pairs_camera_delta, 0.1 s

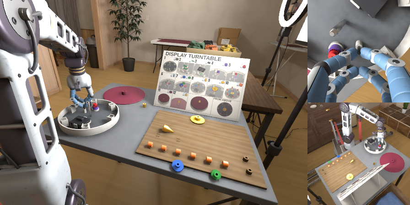R -326 -2 712, -10 81 58, -93 13 -33, 2, tips 18 -8 147, 18 10 147, -18 6 146, -18 -7 146. Base. Camera 1168, 5 -88 -48

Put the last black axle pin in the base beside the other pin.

position x=+0 y=+4 z=+2 grip=-2 thumb thumb_x=+0 thumb_y=+4 thumb_z=-2 index index_x=+0 index_y=-7 index_z=-3 middle middle_x=+0 middle_y=-4 middle_z=-2 ring ring_x=+0 ring_y=+4 ring_z=-2 | base forward=+0 left=+0 turn_left=+0.0
